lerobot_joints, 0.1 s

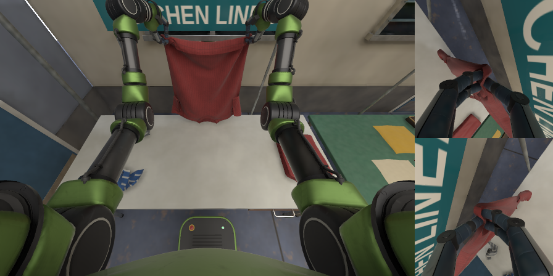R joints 5 68 70 34 -69 147, 878 -196 1405, 57 17 -80, -65 -50 -57, 0, tips 0 -8 145, 12 4 147, -12 6 145. L joints 5 68 70 33 -69 148, 877 198 1404, 57 -17 -81, 66 -49 57, 0, tips 0 6 144, 12 -8 147, -12 -10 145. Torso joints 677. Base. Head 0 55. Camera 110 0 1672, 57 0 -82, 0 -100 0
{"right_j1.pos": 4.5, "right_j2.pos": 68.4, "right_j3.pos": 69.9, "right_j4.pos": 33.7, "right_j5.pos": -68.6, "right_j6.pos": 147.3, "right_grip.pos": 0, "right_thumb_x.pos": 0.0, "right_thumb_y.pos": -8.3, "right_thumb_z.pos": 144.7, "right_index_x.pos": 11.5, "right_index_y.pos": 4.0, "right_index_z.pos": 146.6, "right_middle_x.pos": -11.5, "right_middle_y.pos": 6.0, "right_middle_z.pos": 144.8, "left_j1.pos": 4.6, "left_j2.pos": 68.3, "left_j3.pos": 70.1, "left_j4.pos": 33.3, "left_j5.pos": -68.9, "left_j6.pos": 147.7, "left_grip.pos": 0, "left_thumb_x.pos": 0.0, "left_thumb_y.pos": 5.7, "left_thumb_z.pos": 144.2, "left_index_x.pos": 11.5, "left_index_y.pos": -8.5, "left_index_z.pos": 146.7, "left_middle_x.pos": -11.5, "left_middle_y.pos": -10.2, "left_middle_z.pos": 144.7, "t1.pos": 677.3, "forward.pos": 0.0, "left.pos": 0.0, "turn_left.pos": 0.0, "pan.pos": 0.0, "tilt.pos": 55.0}

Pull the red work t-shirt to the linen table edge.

{"right_j1.pos": 4.9, "right_j2.pos": 72.1, "right_j3.pos": 64.5, "right_j4.pos": 35.9, "right_j5.pos": -65.4, "right_j6.pos": 145.2, "right_grip.pos": 0, "right_thumb_x.pos": 0.0, "right_thumb_y.pos": 22.7, "right_thumb_z.pos": 123.9, "right_index_x.pos": 11.5, "right_index_y.pos": -21.9, "right_index_z.pos": 131.4, "right_middle_x.pos": -11.5, "right_middle_y.pos": -15.5, "right_middle_z.pos": 133.2, "left_j1.pos": 4.7, "left_j2.pos": 71.9, "left_j3.pos": 65.0, "left_j4.pos": 34.8, "left_j5.pos": -65.5, "left_j6.pos": 146.2, "left_grip.pos": 0, "left_thumb_x.pos": 0.0, "left_thumb_y.pos": -23.8, "left_thumb_z.pos": 124.4, "left_index_x.pos": 11.5, "left_index_y.pos": 18.6, "left_index_z.pos": 131.7, "left_middle_x.pos": -11.5, "left_middle_y.pos": 10.0, "left_middle_z.pos": 134.7, "t1.pos": 677.2, "forward.pos": 0.0, "left.pos": 0.0, "turn_left.pos": 0.0, "pan.pos": 0.0, "tilt.pos": 54.8}
